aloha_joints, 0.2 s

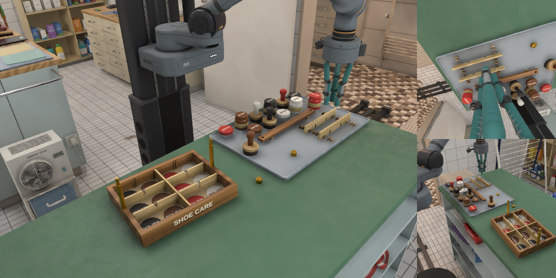R joints -14 -10 45 81 -18 64 -21, 609 214 125, -1 0 -100, 46 -89 0, 21. Torso joints 821. Base. Camera 1103 -699 602, -66 53 -53, 65 76 -5
[-0.238, -0.181, 0.783, 1.409, -0.306, 1.125, -0.367, 0.16, 0.821, 0.000, 0.000, 0.000]

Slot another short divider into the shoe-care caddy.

[-0.258, -0.190, 0.882, 1.359, -0.277, 1.057, -0.371, 0.16, 0.821, 0.000, 0.000, 0.000]
